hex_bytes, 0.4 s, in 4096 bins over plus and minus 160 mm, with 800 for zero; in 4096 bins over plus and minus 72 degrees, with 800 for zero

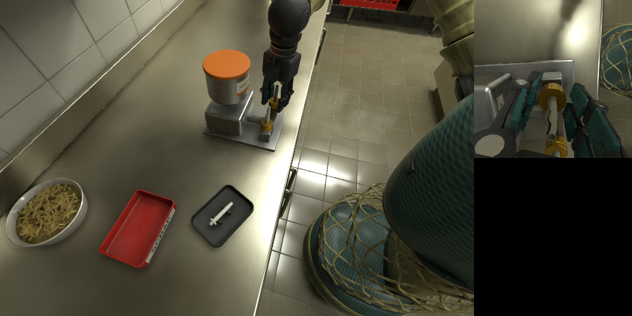R 104 450 516, 0 100 0, 77 0 -64, 42. Camera 536, -2 83 56, 100 2 0

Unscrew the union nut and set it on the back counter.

7FB8027FE7FC802A36CE7
